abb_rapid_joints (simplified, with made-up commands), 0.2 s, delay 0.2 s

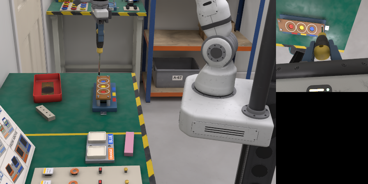R joints 12 18 108 0 54 140, 530 -101 232, 1 0 -100, 46 -89 1, 31. Torso joints 500. Base. Camera 135 1241 691, 15 -88 -45, -98 -19 4
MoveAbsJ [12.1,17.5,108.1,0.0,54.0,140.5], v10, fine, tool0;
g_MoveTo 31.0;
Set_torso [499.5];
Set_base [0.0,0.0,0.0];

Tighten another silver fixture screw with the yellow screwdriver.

MoveAbsJ [12.3,17.9,107.6,0.0,54.0,86.4], v20, fine, tool0;
g_MoveTo 0.5;
